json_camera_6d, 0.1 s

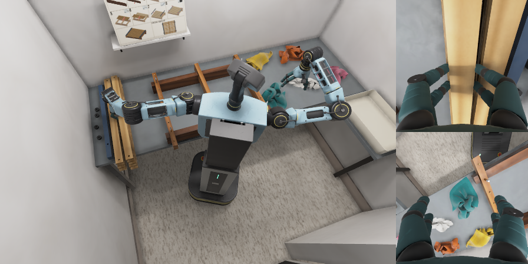R 568 -282 1216, -2 47 88, -98 -16 7, 112, tips 19 -66 131, 19 66 131, -19 66 131, -19 -66 131. L -518 -113 1384, -2 47 88, -95 27 -16, 38, tips 19 27 130, 19 -27 131, -19 -27 131, -19 27 131. Base. Camera 1245, 2 -47 -88
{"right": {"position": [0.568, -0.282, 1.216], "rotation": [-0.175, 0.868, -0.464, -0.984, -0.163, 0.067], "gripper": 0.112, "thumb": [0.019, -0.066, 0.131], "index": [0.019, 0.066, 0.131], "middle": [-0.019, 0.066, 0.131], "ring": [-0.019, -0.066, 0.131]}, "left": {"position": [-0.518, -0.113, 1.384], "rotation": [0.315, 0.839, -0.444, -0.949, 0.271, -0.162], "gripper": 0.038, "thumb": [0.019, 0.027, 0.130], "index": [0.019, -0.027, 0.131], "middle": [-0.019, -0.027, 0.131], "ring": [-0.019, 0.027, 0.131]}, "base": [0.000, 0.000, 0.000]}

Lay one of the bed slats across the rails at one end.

{"right": {"position": [0.568, -0.282, 1.216], "rotation": [-0.175, 0.868, -0.464, -0.984, -0.163, 0.066], "gripper": 0.112, "thumb": [0.019, -0.066, 0.131], "index": [0.019, 0.066, 0.131], "middle": [-0.019, 0.066, 0.131], "ring": [-0.019, -0.066, 0.131]}, "left": {"position": [-0.509, -0.128, 1.363], "rotation": [0.341, 0.830, -0.441, -0.940, 0.294, -0.174], "gripper": 0.023, "thumb": [0.019, 0.006, 0.123], "index": [0.019, 0.006, 0.117], "middle": [-0.019, 0.006, 0.116], "ring": [-0.019, -0.005, 0.118]}, "base": [0.000, 0.000, 0.000]}
